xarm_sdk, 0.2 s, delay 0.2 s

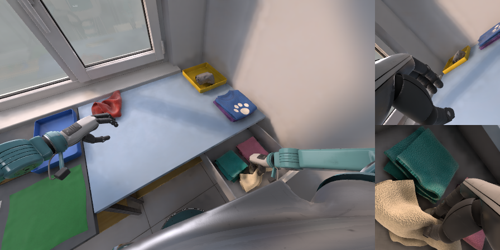R 236 -410 623, -31 -13 -94, 92 20 -33, 6, tips 16 31 126, 22 51 126, 4 52 126. L 514 148 874, 31 -40 -86, -53 69 -50, 39, tips 15 -20 124, 21 -74 125, 4 -74 126. Base. Head -20 54. Camera 160 -25 1293, 55 -20 -81, -34 -94 0
right.set_servo_cartesian([235.9, -410.4, 622.8, -160.8, 3.3, 103.1])
right.set_gripper_position(51)
right.move_thumb(15.7, 30.9, 125.7)
right.move_index(21.9, 51.2, 125.9)
right.move_middle(3.7, 52.1, 126.2)
left.set_servo_cartesian([513.8, 148.3, 874.1, -149.8, 0.3, -142.3])
left.set_gripper_position(348)
left.move_thumb(15.0, -19.7, 124.1)
left.move_index(20.9, -73.9, 125.4)
left.move_middle(3.9, -74.0, 125.6)
base.move(0.0, 0.0, 0.0)
head.move(-20.1, 54.5)

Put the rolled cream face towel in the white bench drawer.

right.set_servo_cartesian([268.1, -389.7, 623.1, -160.8, 3.2, 107.7])
right.set_gripper_position(0)
right.move_thumb(16.6, 48.4, 120.7)
right.move_index(20.4, 40.4, 122.0)
right.move_middle(3.9, 46.7, 123.7)
left.set_gripper_position(350)
left.move_thumb(15.0, -19.5, 124.1)
left.move_index(21.6, -73.7, 125.6)
left.move_middle(3.9, -74.2, 125.6)
base.move(0.0, 0.0, -4.3)
